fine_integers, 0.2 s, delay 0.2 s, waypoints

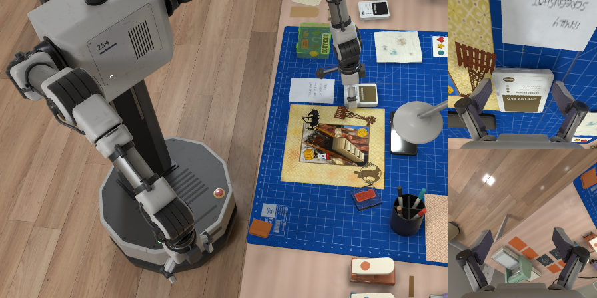R 680 -247 259, 0 0 -100, 0 100 0, 96. L 475 560 17, 10 10 -99, -69 73 0, 96. Camera 1236 -440 1448, -51 31 -80, 65 75 -12
67985,-24716,25943,0,-31397,32,9600,47523,55994,1654,-11135,27956,821,9600

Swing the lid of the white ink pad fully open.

67962,-24740,25906,-2,-31406,19,9599,47498,56062,1592,-11058,28020,644,7797
